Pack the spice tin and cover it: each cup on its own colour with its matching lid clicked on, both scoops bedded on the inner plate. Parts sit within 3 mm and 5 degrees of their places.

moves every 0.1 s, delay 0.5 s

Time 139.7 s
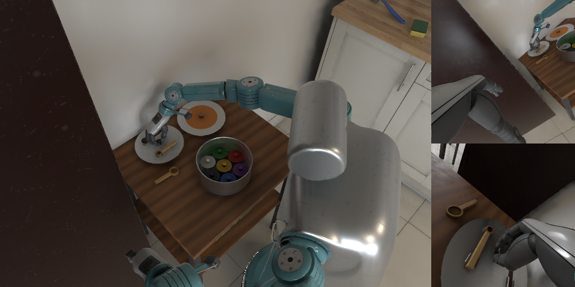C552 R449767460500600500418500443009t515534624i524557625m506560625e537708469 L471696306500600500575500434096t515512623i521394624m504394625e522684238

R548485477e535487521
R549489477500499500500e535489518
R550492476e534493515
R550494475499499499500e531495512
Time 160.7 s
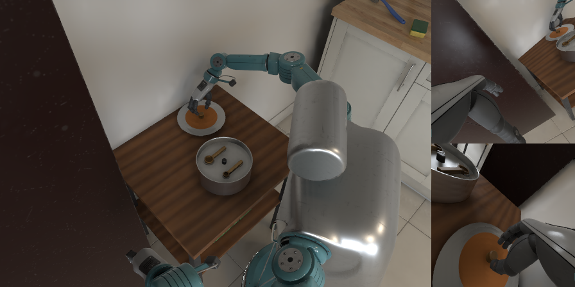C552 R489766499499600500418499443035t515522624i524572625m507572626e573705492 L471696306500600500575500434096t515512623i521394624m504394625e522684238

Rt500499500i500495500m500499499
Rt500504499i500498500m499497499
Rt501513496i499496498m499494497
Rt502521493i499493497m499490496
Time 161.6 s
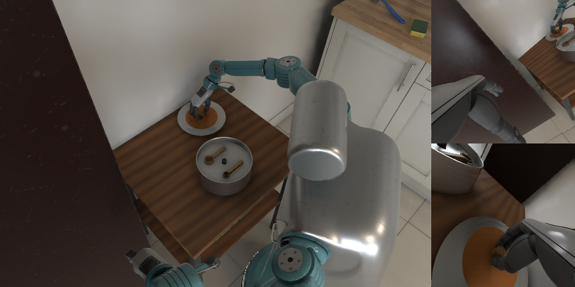C552 R489774499500600501418501443016t516530624i524562625m506560625e571709491 L471696306500600500575500434096t515512623i521394624m504394625e522684238

R500485499500499500500t501516495
R501472495500495500500t501518494i498492497m499491496
R503461489500491500500t501520494i498491497m499490496
R507457480500488500500t502521493i498490496m499489495
R510461469500486500500e511483505
R514469461499486500500e512485505
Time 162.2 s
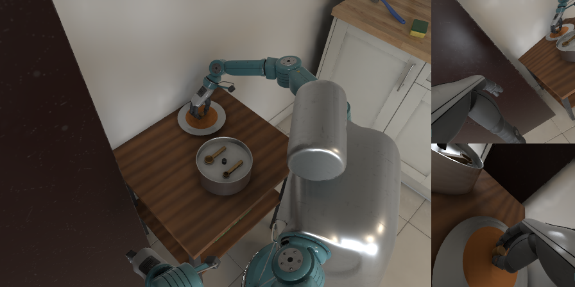C552 R489773499500600501418501443016t516530624i524562625m507561626e571708491 L471696306500600500575500434096t515512623i521394624m504394625e522684238

R515477455499486500500
R517484452499486500500
R517490450500485500500
R517493449500485499500
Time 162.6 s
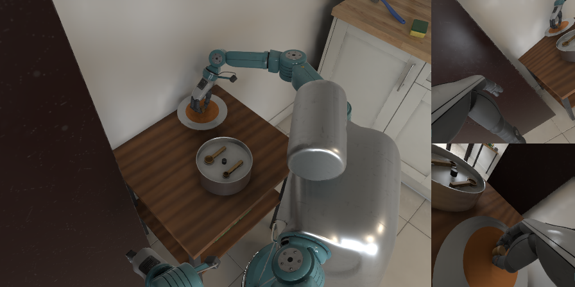C552 R491756490500600501429501430016t515530624i523562625m506560625e575701493 L471696306500600500575500434096t515512623i521394624m504394625e522684238

R517495449499486499500
R517496449499486500500
R517498450499486500500e493498499
R515499455499488500500
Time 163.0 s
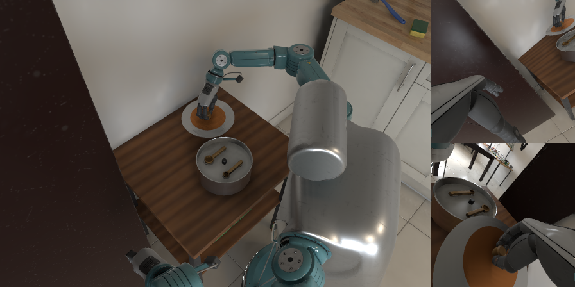C552 R498748470499600501445501416016t515530624i523562625m506560625e580698495 L471696306500600500575500434096t515512623i521394624m504394625e522684238

R512501463499490500500
R508502476499493500500
R503502490
hold
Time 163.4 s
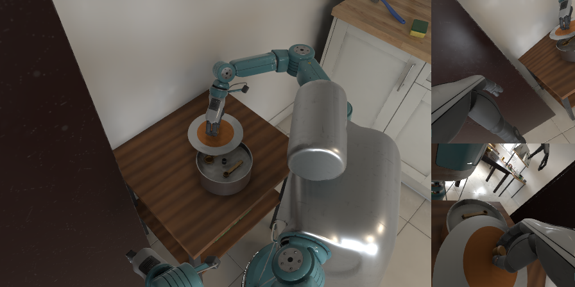C552 R506747449500600501464501407016t515530624i523562625m506560625e579698494 L471696306500600500575500434096t515512623i521394624m504394625e522684238

hold
R500499500
R501499498
R503501491t501521493
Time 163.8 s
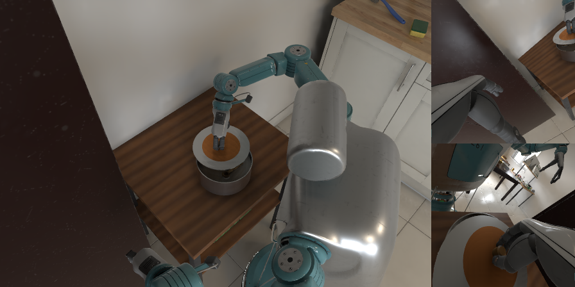C552 R509747438499600500474500404016t515530624i523562625m506560625e576699494 L471696306500600500575500434096t515512623i521394624m504394625e522684238

R506502483501500501500
R507503480
R506503482501500501500
R504505489
R502507496
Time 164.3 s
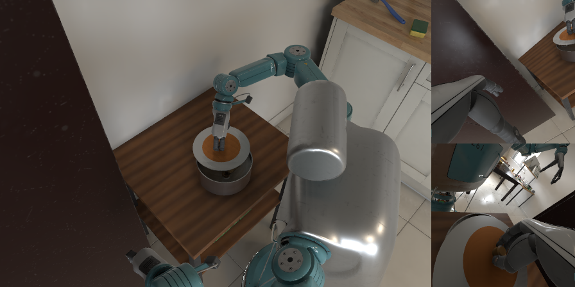C552 R509747437499600500474500404016t515530624i523562625m506560625e576699494 L471696306500600500575500434096t515512623i521394624m504394625e522684238

R501508499
R500509500
R499508500
R500507500
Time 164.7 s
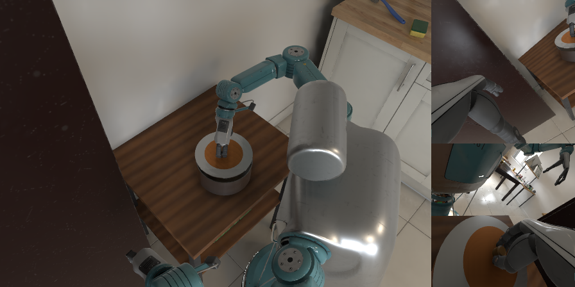C552 R512749430498600501474501404016t515530624i523562625m506560625e574700494 L471696306500600500575500434096t515512623i521394624m504394625e522684238

R500504500
hold
hold
R500501501t501516495i499492498m500492497
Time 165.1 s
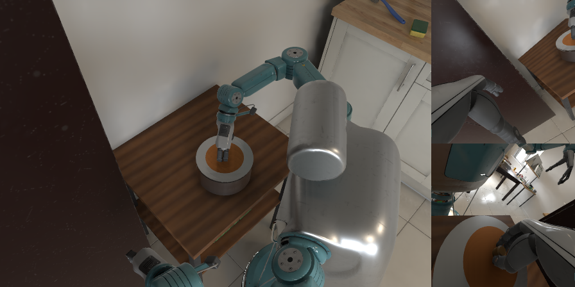C552 R512753429498600502474501404016t515530624i523562625m506560625e574701493 L471696306500600500575500434096t515512623i521394624m504394625e522684238

R500499501t500505499i500497499m500497499
Rt500499500i500501500m500501500
R500499500t500499500i500501500m500501500
Rt500499500i500502500m500502500
R500498500t500498500i500502500m500502500
R500492500t500495500i500506500m500507500
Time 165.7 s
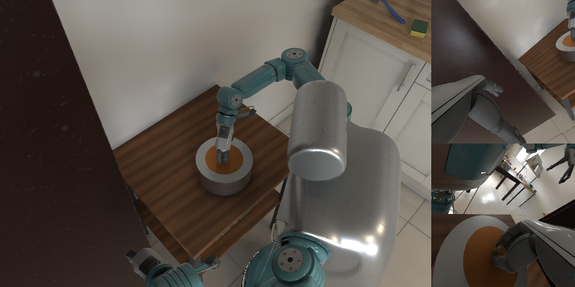C552 R512754429498600501474501404016t515530624i524562625m506560625e574702493 L471696306500600500575500434096t515512623i521394624m504394625e522684238

R501485500t500490500i500511501m500512500
R503474504t500492500i500509500e504487502
R507465510e511483504
R516463520e524484506
R522467529i500501500e533487506
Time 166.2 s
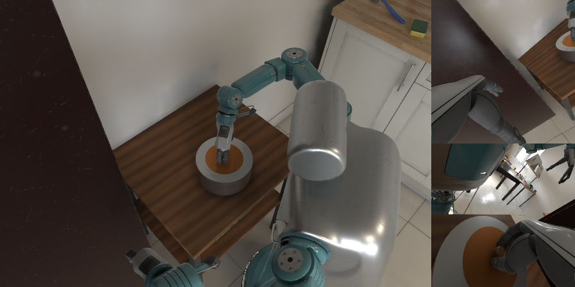C552 R512752429498600502474501404024t515526624i524566625m506565626e574701493 L471696306500600500575500434096t515512623i521394624m504394625e522684238

R522475530
R518483524
R511491514
hold
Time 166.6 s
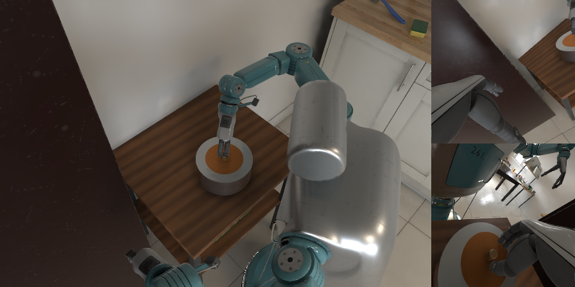C552 R515739434498600502474501404041t515518624i524575625m506575626e580695495 L471696306500600500575500434096t515512623i521394624m504394625e522684238

hold
hold
hold
hold
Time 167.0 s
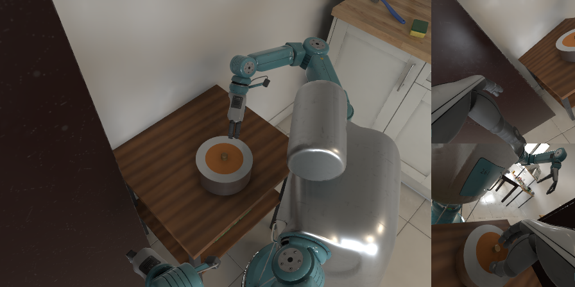C552 R523731443498600501473501404042t515518624i524575625m506575626e590693496 L471696306500600500575500434096t515512623i521394624m504394625e522684238

hold
hold
hold
hold
